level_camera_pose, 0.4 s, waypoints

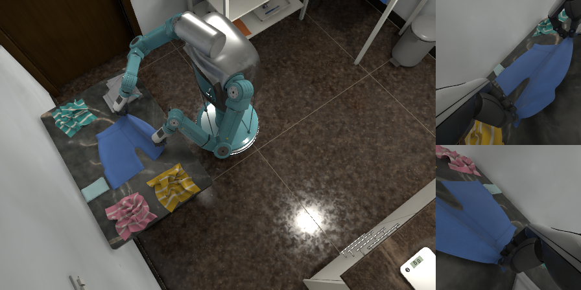R -557 1587 825, 0 100 1, -78 1 -63, 1, tips 17 37 125, 22 52 126, 9 53 126. L -332 1552 634, 1 100 1, 86 -1 51, 0, tips 16 -38 125, 21 -52 126, 5 -50 124. Base. Camera 2409, -3 93 37, 100 3 0
R361897456500600501422501437001t500500500i500500500m500500500 L417888409501600501586499551000t500500500i500500500m500500500 B500500500

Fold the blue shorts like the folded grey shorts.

R361897456500600500422500437000t504540479i497475487m496487493 L417888408500600500586500551000t504459478i497527485m500511493
